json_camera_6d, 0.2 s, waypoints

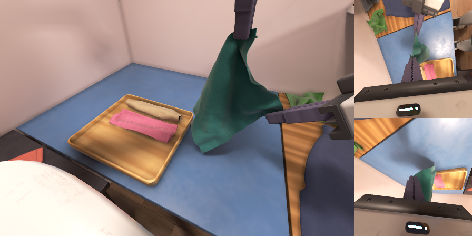R 219 -2 326, -27 12 95, -88 37 -30, 2. L 113 -153 251, 22 57 79, -48 77 -42, 2. Base. Head 32 42. Camera 397, 0 -74 -67
{"right": {"position": [0.219, -0.002, 0.326], "rotation": [0.390, 0.921, -0.004, -0.879, 0.371, -0.300], "gripper": 0.002}, "left": {"position": [0.113, -0.153, 0.251], "rotation": [0.849, 0.287, -0.445, -0.480, 0.771, -0.419], "gripper": 0.002}, "base": [0.000, 0.000, 0.000], "head": [0.558, 0.733]}

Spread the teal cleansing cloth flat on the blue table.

{"right": {"position": [0.233, -0.008, 0.306], "rotation": [0.501, 0.864, -0.051, -0.818, 0.453, -0.356], "gripper": 0.003}, "left": {"position": [0.106, -0.150, 0.254], "rotation": [0.856, 0.283, -0.433, -0.471, 0.771, -0.428], "gripper": 0.003}, "base": [0.000, 0.000, 0.000], "head": [0.561, 0.733]}
